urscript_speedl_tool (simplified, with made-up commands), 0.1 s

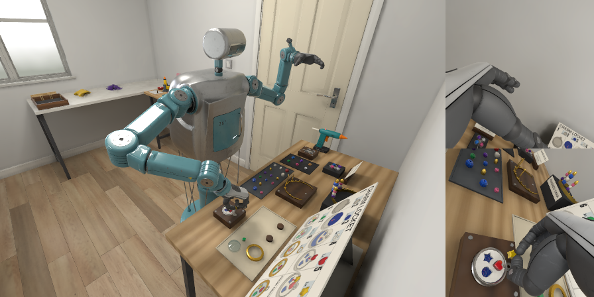R 55 589 571, 0 100 0, 97 0 23, 0, tips 18 36 107, 19 54 108, 6 44 65. L 419 139 1077, -26 24 -94, -96 2 27, 96, tips 15 12 123, 21 -106 124, 4 -106 125. Base. Camera 636, 0 49 87, 100 0 0

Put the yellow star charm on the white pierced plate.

right: speedl(in_tool([0.047, -0.052, 0.018, -0.01, 0.02, 0.23]), a=5)
right: rq_move(255)
right: set_thumb([0.000, 0.000, 0.000])
right: set_index([0.000, 0.000, 0.000])
right: set_middle([0.000, 0.000, 0.000])
left: speedl(in_tool([0.000, 0.000, 0.000, 0.00, 0.00, 0.00]), a=5)
left: rq_move(0)
left: set_thumb([0.000, 0.000, 0.000])
left: set_index([0.000, 0.000, 0.000])
left: set_middle([0.000, 0.000, 0.000])
set_base([0.000, 0.000, 0.00])
